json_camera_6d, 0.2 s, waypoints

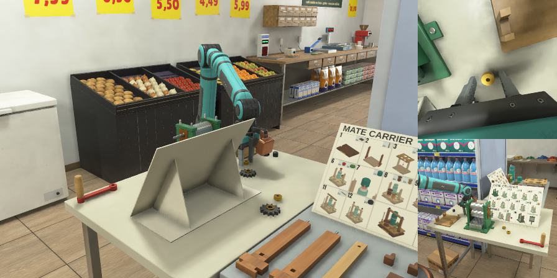R 156 95 1517, 0 95 31, 73 -21 65, 50. Base. Camera 1401, 0 -95 -31
{"arm": {"position": [0.156, 0.095, 1.517], "rotation": [-0.681, -0.230, 0.695, 0.732, -0.211, 0.648], "gripper": 0.050}, "base": [0.000, 0.000, 0.000]}

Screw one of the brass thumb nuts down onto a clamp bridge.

{"arm": {"position": [0.155, 0.095, 1.517], "rotation": [-0.681, -0.229, 0.695, 0.732, -0.211, 0.648], "gripper": 0.010}, "base": [0.000, 0.000, 0.000]}
